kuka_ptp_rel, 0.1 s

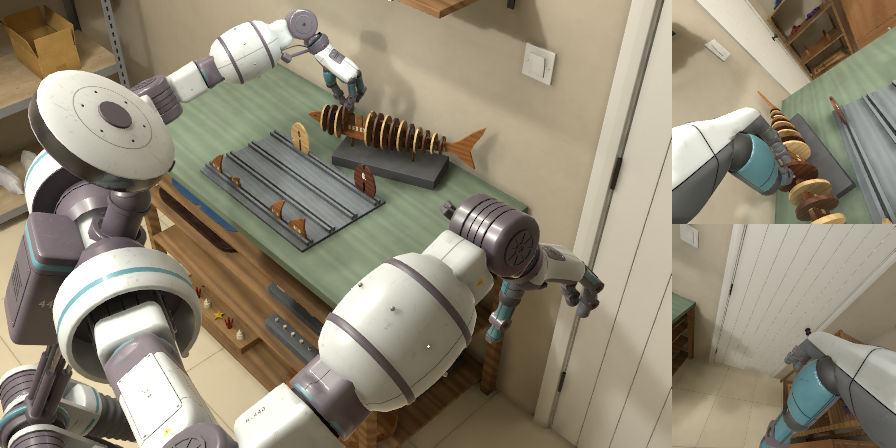R joints 33 109 20 99 105 -74 15, 616 -560 516, 0 0 -100, 100 0 0, 119, tips 21 -14 152, 30 130 154, 6 130 155. L joints 90 62 -42 70 95 -73 -56, 827 570 199, 18 9 -98, -61 79 -4, 1, tips 22 -45 153, 30 -67 154, 6 -66 154. Torso joints 421. Base. Camera 57 -1144 1360, 29 70 -65, 91 -41 -3

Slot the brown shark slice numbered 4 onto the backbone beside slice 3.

L: PTP_REL {A1 -0.20, A2 0.21, A3 -0.52, A4 0.05, A5 0.39, A6 0.60, A7 -0.22}
L: GRIP(0.0)
